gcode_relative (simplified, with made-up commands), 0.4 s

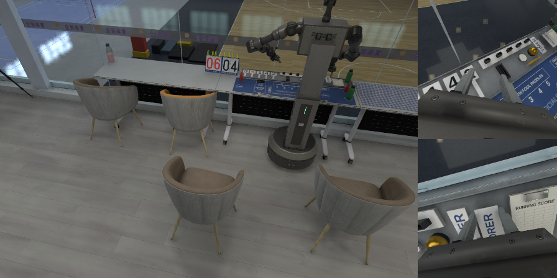R 510 -262 795, 1 0 -100, 0 -100 0, 49. L 420 311 961, 52 -47 -71, -67 -75 1, 56. Base. Camera -2401 427 2269, 72 17 -67, 22 -97 0

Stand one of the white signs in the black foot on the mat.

T1 G91 G1 X-0.1 Y0.1 Z7.7 A0.0 B0.0 C0.0 S35.6
